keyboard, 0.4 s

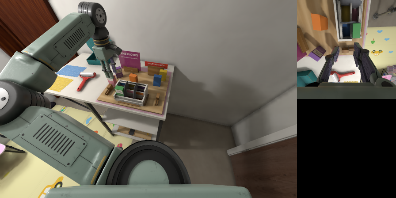R -202 331 459, 0 100 -1, -29 -1 -96, 41. Base. Camera 502, 0 78 63, 100 0 0

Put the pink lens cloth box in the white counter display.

> a42 f13 w59 e3
